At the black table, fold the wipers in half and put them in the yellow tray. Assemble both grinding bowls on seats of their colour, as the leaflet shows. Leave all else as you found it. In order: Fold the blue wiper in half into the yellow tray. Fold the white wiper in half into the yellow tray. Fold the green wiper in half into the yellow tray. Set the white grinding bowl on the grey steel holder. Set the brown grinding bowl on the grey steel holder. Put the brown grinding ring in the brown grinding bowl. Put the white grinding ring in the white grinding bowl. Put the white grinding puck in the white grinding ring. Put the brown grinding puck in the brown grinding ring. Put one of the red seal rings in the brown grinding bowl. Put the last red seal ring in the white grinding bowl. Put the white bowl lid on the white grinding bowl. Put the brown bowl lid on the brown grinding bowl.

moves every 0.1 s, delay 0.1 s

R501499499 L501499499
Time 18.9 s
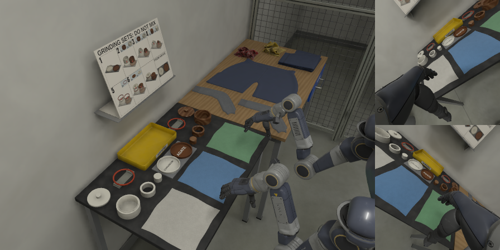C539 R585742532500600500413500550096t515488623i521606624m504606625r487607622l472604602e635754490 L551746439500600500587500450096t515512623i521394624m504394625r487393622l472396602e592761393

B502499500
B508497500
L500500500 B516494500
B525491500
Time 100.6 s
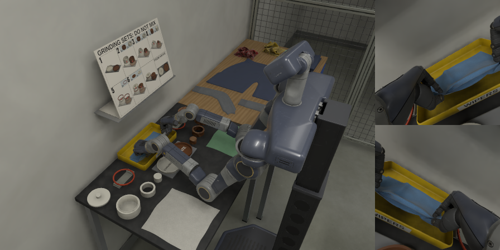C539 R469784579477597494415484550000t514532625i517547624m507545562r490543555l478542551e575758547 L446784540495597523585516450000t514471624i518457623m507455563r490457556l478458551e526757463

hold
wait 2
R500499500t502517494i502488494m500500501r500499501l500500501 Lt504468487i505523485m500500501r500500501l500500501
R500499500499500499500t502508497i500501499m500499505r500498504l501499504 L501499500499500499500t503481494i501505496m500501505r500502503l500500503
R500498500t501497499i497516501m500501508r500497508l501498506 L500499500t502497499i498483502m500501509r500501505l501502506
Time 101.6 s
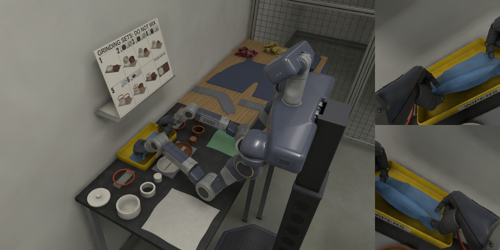C539 R468784579479597493415485551014t515527624i516567625m507544573r490541562l479540558e574758548 L446784541496597522585515450012t515473624i516436625m507455572r490459562l478460557e525757463

Rr500500502 L500499500499500499500i500501500r500500502l500500502
R500499500499500499500r500500502 Lr500500502
R500499500 L500498500
Lt500499500r500501501l501501501
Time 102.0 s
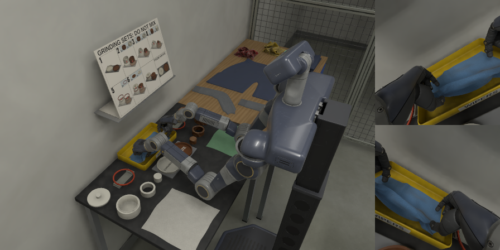C539 R468783579479598492415486551016t515525624i515568625m507543574r490541565l479539560e574757548 L445783541498598522585513449017t515475624i515431625m507456574r490459564l478460559e524756464

Lr500501501
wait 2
R500495499 L501496499
R501491499 L501492499
R501487499 L501487499
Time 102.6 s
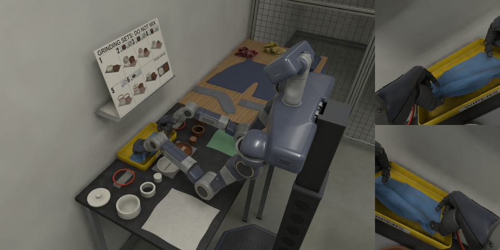C539 R468783579480598492415487551016t515525624i515568625m507543574r490540566l479539560e573757548 L445783541498598521585513449016t515475624i515431625m507456574r490460566l479461560e524756464

R501485500 L501484499
R502483499 L502483499
R503482498 L502483499
R504482497501500501500 L504483497
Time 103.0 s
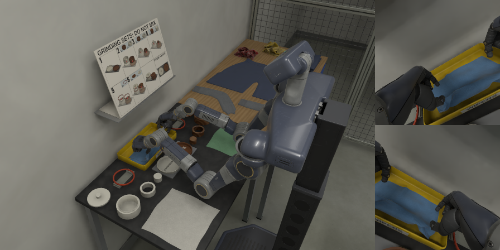C539 R468777579480598492415487551016t515525624i515568625m507543574r490540566l479539560e572756549 L445777541497598522585513449016t515474624i515431625m507456574r490460566l479461560e523755465

R506483496 L506482496
R508484494 L508483494
R509484493 L510484494
R510486493 L510487493
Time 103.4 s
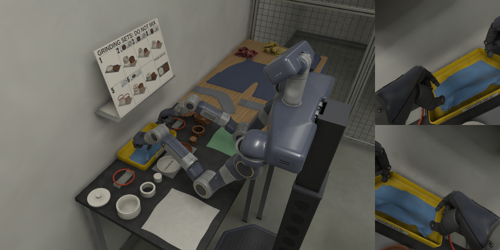C539 R470769578479597493415485551016t515525624i515568625m507543574r490540566l479539560e572756549 L447769539497598522585514449016t515474624i515431625m507456574r490460566l479461560e523755465

R510488494 L510488494
R508491495 L508491495500500500500
R506494496 L506495496
L504497498
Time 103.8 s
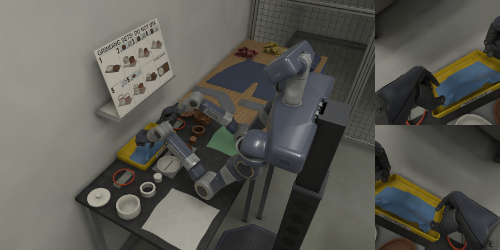C539 R474764575479597493415485551016t515525624i515568625m507543574r490540566l479539560e573757548 L451764537497598522585514449016t515474624i515431625m507456574r490460566l479461560e524756464

hold
hold
hold
R503499492t500498500i500502500 L502500492t500503500i500498500
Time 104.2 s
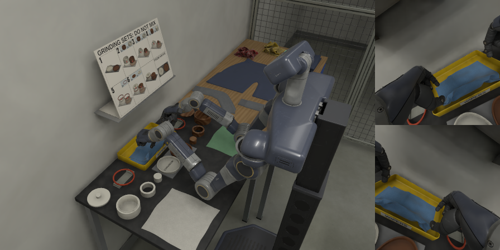C539 R475764575479597492415485550016t515525624i515568625m507543574r490540566l479539560e573757548 L452764536497598522585514449016t515474624i515431625m507456574r490460566l479461560e524756464

R504499485499500499500 L504500484
R506499477 L506499476
R507499471 L507499471500500499500
R508500467500500499500 L508500467
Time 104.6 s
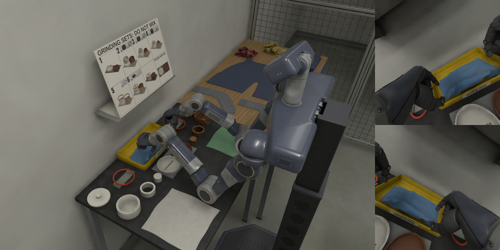C539 R477764567480598492415487551019t515523624i515570625m507543574r490540566l479539560e574758546 L454764529497598522585514449019t515477624i515430625m507456574r490460566l479461560e526758461

R508499466499500499500 L508500465499499499500
R509500465499500499500 L509500465
R509500465499499499500 L510500465499500499500
R509500465 L510500465
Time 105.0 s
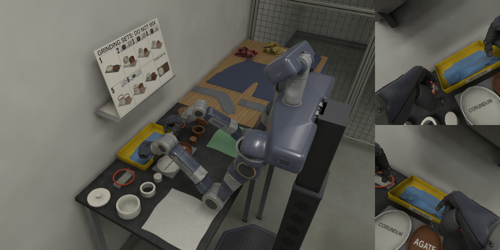C539 R480764552481598491415488551019t515523624i515570625m507543574r490540566l479539560e577761541 L457764513498598521586512450019t515477624i515430625m507456574r490460566l479461560e531762454

R509500465500500498500 L509500465499500499500
R510500465499500498500 L509501465499500498500
R510500466 L509501465
R509500466499499499500 L510501466
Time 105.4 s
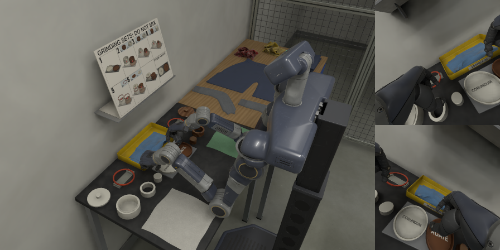C539 R484764537483598490414490551019t515523624i515570625m507543574r490540566l479539560e579762537 L461764498500598520586510450019t515477624i515430625m507456574r490460566l479461560e537765449

R509500466 L511500466499499499500
R510501466499500499500 L511500466499499498500
R511501466499500499500 L510501466
R511501466 L510501466499500499500
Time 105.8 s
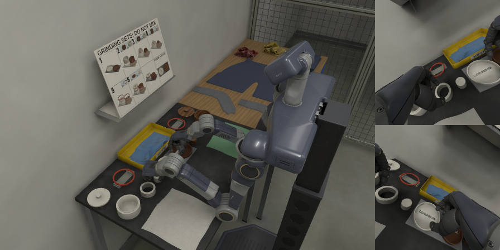C539 R488764522484598488414492550019t515523624i515570625m507543574r490540566l479539560e580763534 L466765483501598520587509451019t515477624i515430625m507456574r490460566l479461560e542767444

R510501466500500498500 L510501466
R510501465499500498500 L511502465499500498500
R511502464 L511503464
R511504464499499499500 L511504464499500498500
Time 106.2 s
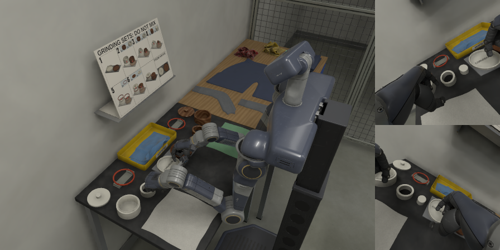C539 R492765506486598488414494550019t515523624i515570625m507543574r490540566l479539560e579762530 L470766467503598518587506451019t515477624i515430625m507456574r490460566l479461560e547768442

R511505463499499498500 L512505463
R511507463499500498500 L512507463499500499500
R512508464 L511509464499501498500
R512509466499500499500 L511510466
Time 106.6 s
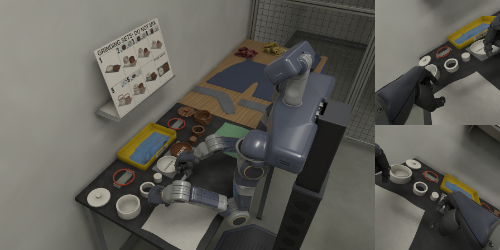C539 R497768490488598487413497550019t515523624i515570625m507543574r490540566l479539560e577761526 L475769450505598518587505451019t515477624i515430625m507456574r490460566l479461560e550768441

R511511469 L511510469499500499500
R511512472499500499500 L512512472
R511513476 L511514476499500499500
R510516481 L510517481
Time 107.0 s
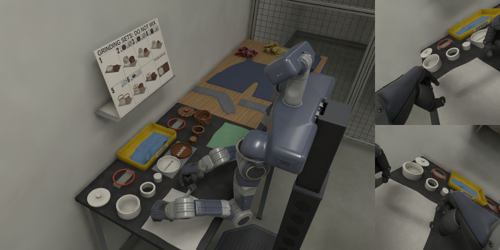C539 R502773476490598486414498550019t515523624i515570625m507543574r490540566l479539560e577761521 L480774437507598517587503450019t515477624i515430625m507456574r490460566l479461560e552768440

R509519486 L508518486
R507517491 L506516491
R505513495 L505512495
R503506498 L503507498
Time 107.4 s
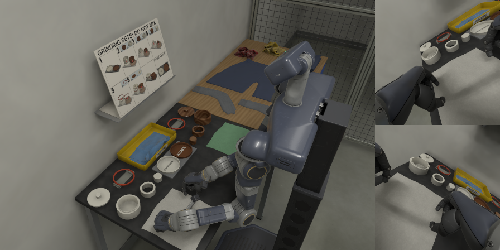C539 R505781470490598486413499550019t515523624i515570625m507543574r490540566l479539560e579762520 L482781431507598517587502450019t515477624i515430625m507456574r490460566l479461560e557769441

hold
R501500500
hold
L502499500
hold
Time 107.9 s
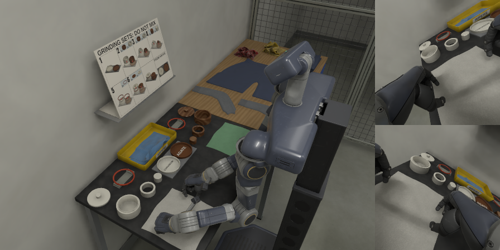C539 R505782470490598485413499550019t515523624i515570625m507543574r490540566l479539560e580762520 L483783431507598516587502450019t515477624i515430625m507456574r490460566l479461560e558769441

R501499501
hold
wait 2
R502501501 L501501501
R502503501 L501503501
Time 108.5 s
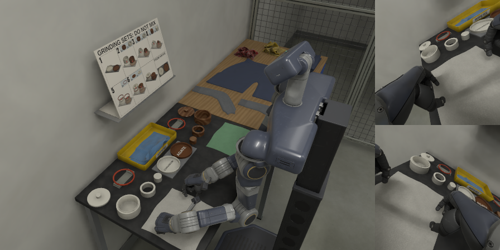C539 R505782470490598485413499550019t515523624i515570625m507543574r490540566l479539560e580762520 L483783431507598516587502450019t515477624i515430625m507456574r490460566l479461560e558769441

R501506501 L501505501
R501508501 L501507501
R502509502 L501508502
R501509502 L501508502
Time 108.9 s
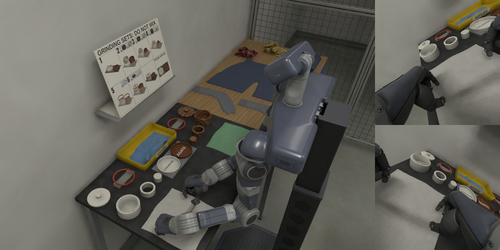C539 R505785470490598485413499550019t515523624i515570625m507543574r490540566l479539560e581763521 L483786431507598516587502450019t515477624i515430625m507456574r490460566l479461560e559768441

R501508502 L501507501499500501500
R501507501 L501506501
R501505501 L501504501
R501503501 L501503501
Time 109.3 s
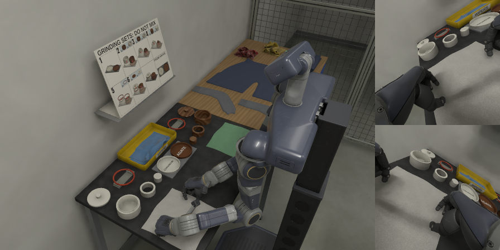C539 R505789471490598485413499550019t515523624i515570625m507543574r490540566l479539560e583763522 L483789432507599516587502450019t515477624i515430625m507456574r490460566l479461560e562768441

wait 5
L501499501
hold
hold
hold
R502500500 L501500501
R502501500 L502501501
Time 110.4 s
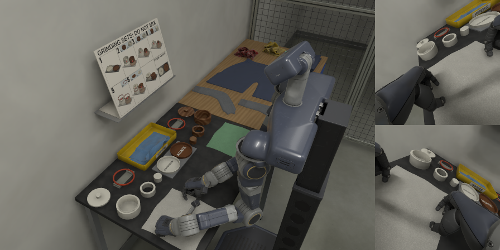C539 R505789471490598485413499550019t515523624i515570625m507543574r490540566l479539560e583764522 L482790432507599516587502450019t515477624i515430625m507456574r490460566l479461560e563768441

R501502500 L502502501
R501502500 L501502501
R501502500 L501502501
R501502500 L502503501
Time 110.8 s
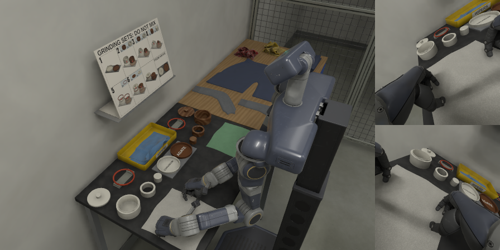C539 R505790471490598485413499550019t515523624i515570625m507543574r490540566l479539560e583764522 L483790432507599516587502450020t515478624i515430625m507456574r490460566l479461560e563768441

Lt500499500
R500501500 L501502500
R500502500
hold
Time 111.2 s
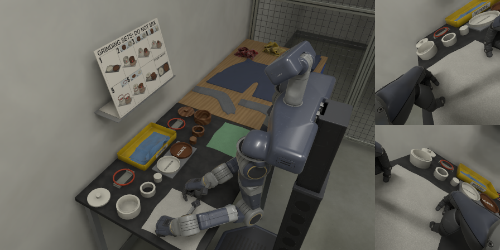C539 R505791471490598485413499550019t515523624i515570625m507543574r490540566l479539560e583764522 L483791432507599515587502450020t515478624i515430625m507456574r490460566l479461560e563768441

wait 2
Rt501506500i500496500 Lt500495500i500505500
hold
Ri500496500 Li500505500
Rt501507500i500496500 Lt500494500i500505500
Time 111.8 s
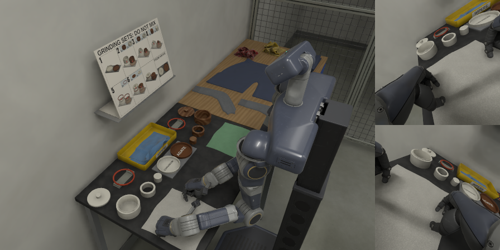C539 R505791471490598485413499550016t515524625i516567625m507543574r490540566l479539560e583764522 L483790432507599515587502450016t515476625i515434625m507456574r490460566l479461560e563768441

Ri500496500 L500501501i500505500
Rt501507499i500496500 Lt500499500i500505500
Rt501509499i500496500 L500502501i501505500
Ri500496500 Li501505500
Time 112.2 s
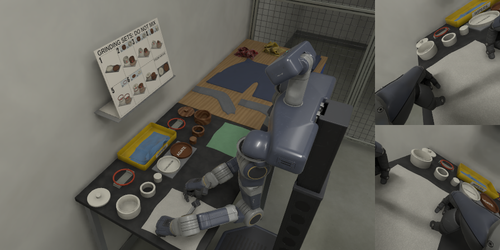C539 R505791471490598485413499550013t514526625i516562625m507543574r490540566l479539560e583764522 L483790432507599515587502450013t515476625i515440626m507456574r490460566l479461560e563768441

Rt500504499i500495500 Li501505500
R499502502i500495500 Li500505500
Ri501495500 Li500505500
Ri501495500 Li500505499
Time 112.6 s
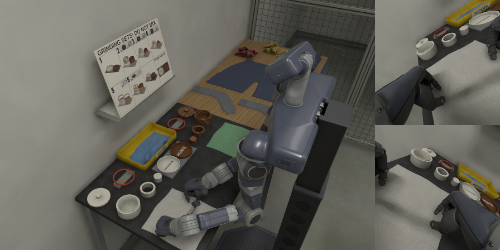C539 R505791471490598485413499550010t514526625i516557626m507543574r490540566l479539560e583764522 L483790432507599515587502450010t515476625i516446626m507456574r490460566l479461560e563768441

Ri501495500 Li501506499
Ri500495499 Lt501493499
Ri501494498 Lt501483496i502512495m500500498r500500499l500500498
Rt501507499i501497499 Lt500494500i500502500m499500500r500500501l500500499
